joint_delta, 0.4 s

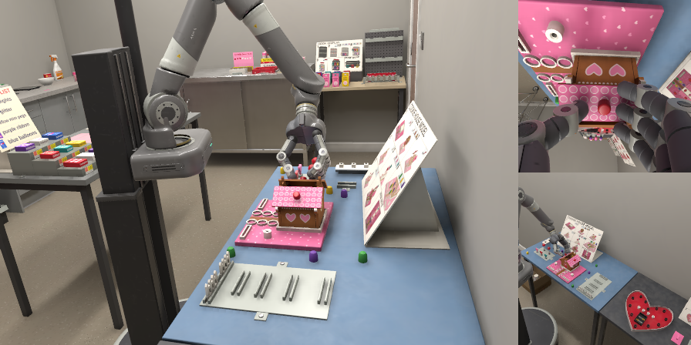R joints -21 24 -21 125 -59 60 32, 457 -155 126, -12 -65 -75, 98 -21 3, 34, tips 0 -33 176, 30 24 178, 0 25 178, -30 24 178. Torso joints 756. Base. Camera 410 -1261 546, -6 94 -34, 100 4 -9

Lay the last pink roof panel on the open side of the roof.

R495495501497500510495497t500504500i500500500m500500500r500500500 B500500500
